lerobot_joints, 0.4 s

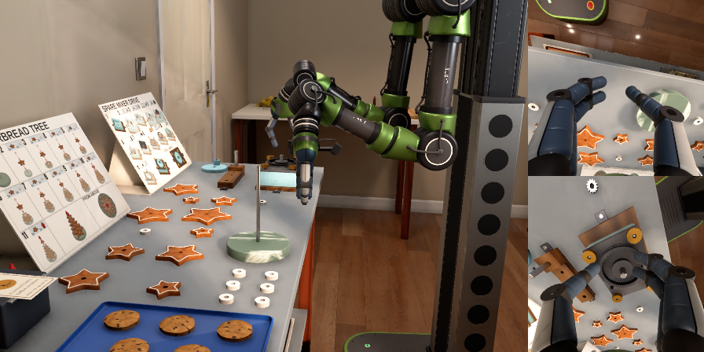R joints -17 -2 125 -27 -92 -145, 460 -156 975, -1 -1 -100, -89 45 1, 46, tips 0 -32 146, 12 33 147, -12 31 146. L joints 6 -6 123 -42 -107 -113, 404 325 942, 0 0 -100, 1 100 0, 27, tips 0 22 146, 12 -21 146, -12 -21 146. Torso joints 678. Base. Camera 445 1555 1302, 4 -97 -25, -100 -5 1
{"right_j1.pos": -17.0, "right_j2.pos": -1.9, "right_j3.pos": 125.1, "right_j4.pos": -26.5, "right_j5.pos": -92.4, "right_j6.pos": -145.0, "right_grip.pos": 37, "right_thumb_x.pos": 0.0, "right_thumb_y.pos": -31.5, "right_thumb_z.pos": 145.5, "right_index_x.pos": 11.5, "right_index_y.pos": 32.7, "right_index_z.pos": 146.9, "right_middle_x.pos": -11.5, "right_middle_y.pos": 30.6, "right_middle_z.pos": 146.5, "left_j1.pos": 5.7, "left_j2.pos": -5.5, "left_j3.pos": 122.7, "left_j4.pos": -42.0, "left_j5.pos": -106.6, "left_j6.pos": -112.8, "left_grip.pos": 21, "left_thumb_x.pos": 0.0, "left_thumb_y.pos": 22.5, "left_thumb_z.pos": 145.7, "left_index_x.pos": 11.5, "left_index_y.pos": -21.3, "left_index_z.pos": 146.5, "left_middle_x.pos": -11.5, "left_middle_y.pos": -21.4, "left_middle_z.pos": 146.2, "t1.pos": 677.9, "forward.pos": 0.0, "left.pos": 0.0, "turn_left.pos": 0.0}

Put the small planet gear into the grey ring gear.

{"right_j1.pos": -8.7, "right_j2.pos": -5.4, "right_j3.pos": 127.6, "right_j4.pos": -22.2, "right_j5.pos": -88.6, "right_j6.pos": -151.0, "right_grip.pos": 20, "right_thumb_x.pos": 0.0, "right_thumb_y.pos": -18.1, "right_thumb_z.pos": 143.5, "right_index_x.pos": 11.5, "right_index_y.pos": 19.5, "right_index_z.pos": 145.0, "right_middle_x.pos": -11.5, "right_middle_y.pos": 18.4, "right_middle_z.pos": 145.5, "left_j1.pos": 5.7, "left_j2.pos": -5.5, "left_j3.pos": 122.7, "left_j4.pos": -42.0, "left_j5.pos": -106.6, "left_j6.pos": -112.8, "left_grip.pos": 21, "left_thumb_x.pos": 0.0, "left_thumb_y.pos": 22.5, "left_thumb_z.pos": 145.5, "left_index_x.pos": 11.5, "left_index_y.pos": -21.5, "left_index_z.pos": 146.7, "left_middle_x.pos": -11.5, "left_middle_y.pos": -21.1, "left_middle_z.pos": 146.4, "t1.pos": 677.9, "forward.pos": -0.1, "left.pos": -0.1, "turn_left.pos": 0.0}
